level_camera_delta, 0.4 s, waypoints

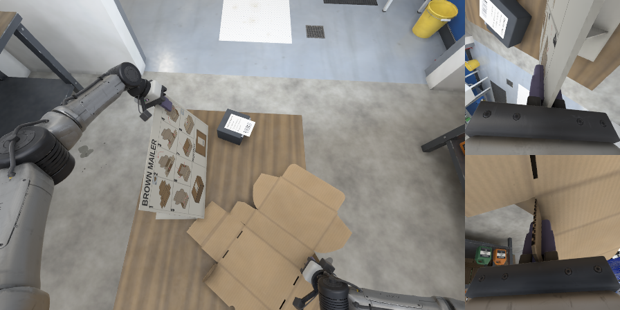R 267 793 -71, 6 94 35, -84 -14 53, 3. L -239 648 459, 50 86 1, -86 50 -1, 3. Base. Head 3 68. Camera 1669, 0 93 38, 100 0 0

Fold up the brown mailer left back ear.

R495501520504491503497 L509523488499501498497 B500500500
